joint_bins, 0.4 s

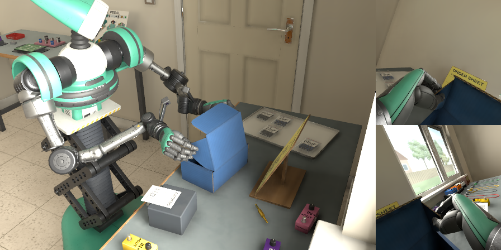R joints 37 10 -52 102 -52 -76 130, 611 -17 953, 90 28 -33, 40 -85 36, 0, tips 18 40 123, 21 55 126, 4 51 123, -12 56 121, -28 51 109. L joints 32 45 -40 116 -32 -61 139, 621 203 961, 89 -34 -31, -44 -83 -35, 0, tips 17 -37 123, 21 -52 126, 5 -48 123, -12 -56 121, -28 -49 109. Torso joints 213. Base. Camera 1227 -772 1598, -56 66 -49, 78 63 -4

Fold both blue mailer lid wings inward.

131 118 125 120 123 123 128 0 129 128 128 128 128 128 128 127 128 128 127 128 128 128 128 129 118 124 127 119 120 125 0 127 128 129 128 127 128 128 129 127 128 129 128 128 128 128 128 128 128 128
